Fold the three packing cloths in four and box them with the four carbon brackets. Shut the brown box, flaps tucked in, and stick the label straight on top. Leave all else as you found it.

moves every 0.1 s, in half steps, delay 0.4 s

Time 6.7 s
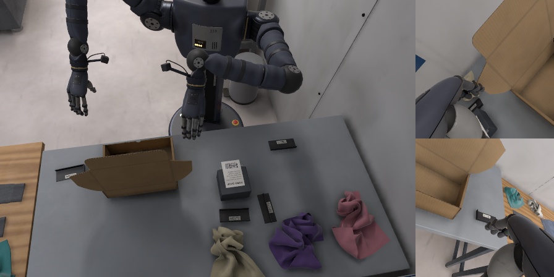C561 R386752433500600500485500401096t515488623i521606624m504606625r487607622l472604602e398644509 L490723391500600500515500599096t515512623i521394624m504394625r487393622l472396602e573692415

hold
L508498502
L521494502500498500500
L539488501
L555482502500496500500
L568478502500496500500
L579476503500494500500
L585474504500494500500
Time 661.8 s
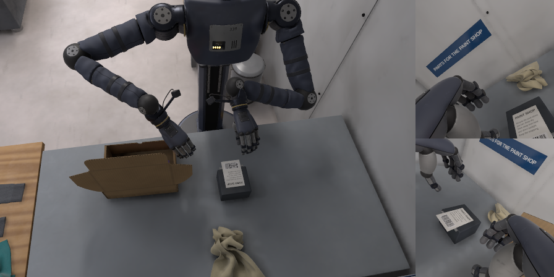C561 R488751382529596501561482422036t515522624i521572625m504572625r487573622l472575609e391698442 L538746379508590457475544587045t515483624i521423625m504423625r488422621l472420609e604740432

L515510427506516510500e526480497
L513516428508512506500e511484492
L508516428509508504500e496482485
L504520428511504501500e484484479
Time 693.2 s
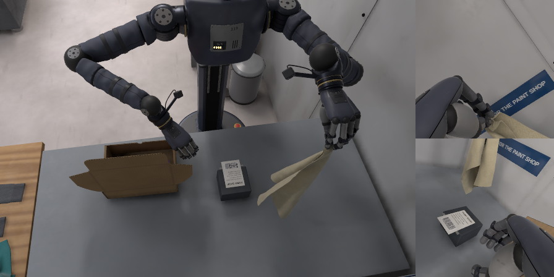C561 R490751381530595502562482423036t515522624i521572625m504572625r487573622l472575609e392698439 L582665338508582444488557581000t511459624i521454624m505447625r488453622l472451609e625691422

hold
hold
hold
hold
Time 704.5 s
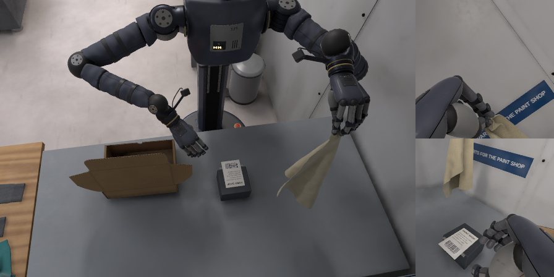C561 R502746382550587500545474414036t515522624i521572625m504572625r487573622l472575609e394704437 L584655344502578438497562578000t511459624i521454624m505447625r488453622l472451609e630690426

R543484494505512476500 L510472520494510499500
R535488493508506475500 L506476519496508500500
R527492491509502473500 L504482515497506501500
R522494491510498471500 L503484512497506501500
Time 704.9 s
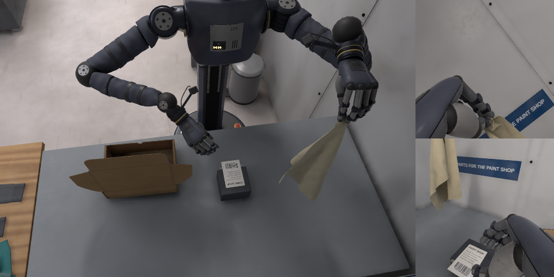C561 R513742382564576496529470409036t515522624i521572625m504572625r487573622l472575609e399714434 L586648349496575434504566575000t511459624i521454624m505447625r488453622l472451609e633689429

R520494492512496470500e511518501 L503486512497506501500
R520494490512496470500e513520500 L503486512497506501500
R526492488511496472500e518528500 L505486513497506501500
R529492487511496472500e525532499 L505486513497504501500
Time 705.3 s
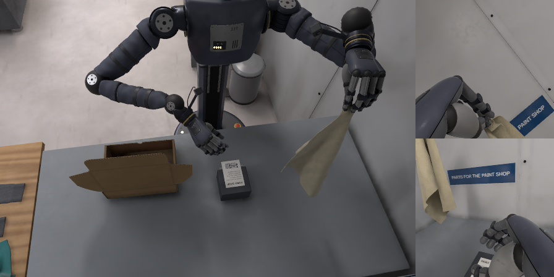C561 R521739381577563496519471406036t515522624i521572625m504572625r487573622l472575609e404723433 L588643353492573432509569572000t511459624i521454624m505447625r488453622l472451609e635688431

R529492487510496471500e528534498 L505486513497504501500
R529492485510498469500e530536497 L503488512497506501500
R531494486512496470500e533538496 L503486512497506501500
R531492486511496472500e537536498 L503486512497506501500
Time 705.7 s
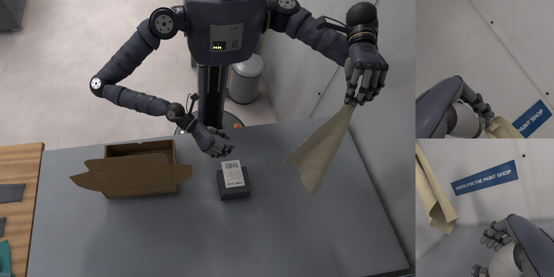C561 R526737379589546503516476404036t515522624i521572625m504572625r487573622l472575609e407727433 L588640355489571431511570570000t511459624i521454624m505447625r488453622l472451609e636687432

R531492486511496472500 L505486513497504501500
R531492486511498472500 L505488513497504501500
R530492488510498471500 L505488513497506501500
R530492488510496471500 L505486513497506501500
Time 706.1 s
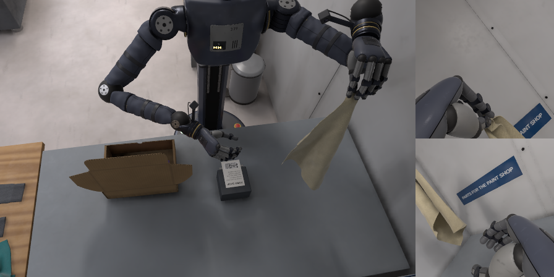C561 R532735376596528508514480403036t515522624i521572625m504572625r487573622l472575609e413735432 L589637358486570430513571569000t511459624i521454624m505447625r488453622l472451609e637687433

R531492486511496472500 L503486512497506501500
R531492486511496472500 L503488512497506501500
R533492487512496470500 L503488512497504501500
R533492487511496472500 L505486513497504501500
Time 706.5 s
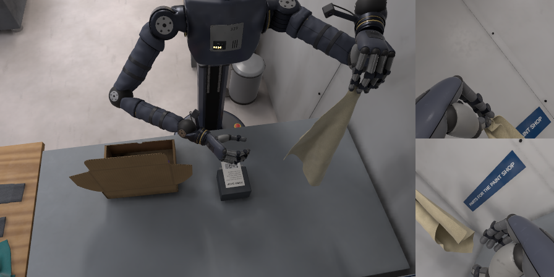C561 R540732373599504513513485402036t515522624i521572625m504572625r487573622l472575609e422742432 L590634361483568429516573567000t510460624i521454624m505447625r488453622l472451609e638686434

R533492487511496472500 L504486515497506501500
R533492487511498472500 L505488513497506501500
R535492488511498472500 L503488512497506501500
R532492489511496472500 L503486512497504501500
